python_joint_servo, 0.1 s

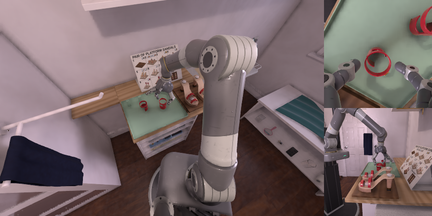R joints -10 33 17 99 -20 64 -58, 543 241 96, -12 8 -99, 39 92 2, 70, tips 0 -48 176, 30 125 157, 0 45 178, -30 125 157. Torso joints 813. Camera 12 168 756, 56 9 -82, 15 -99 0
arm.servo_j([-0.169, 0.569, 0.304, 1.723, -0.351, 1.117, -1.016])
arm.gripper.move(0.070)
arm.move_thumb(0.000, -0.048, 0.176)
arm.move_index(0.030, 0.125, 0.157)
arm.move_middle(0.000, 0.045, 0.178)
arm.move_ring(-0.030, 0.125, 0.157)
torso.move(0.813)

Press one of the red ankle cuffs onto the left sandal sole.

arm.servo_j([-0.170, 0.582, 0.302, 1.728, -0.347, 1.092, -1.007])
arm.gripper.move(0.061)
arm.move_thumb(0.000, -0.043, 0.176)
arm.move_middle(0.000, 0.040, 0.178)
arm.move_ring(-0.030, 0.124, 0.157)
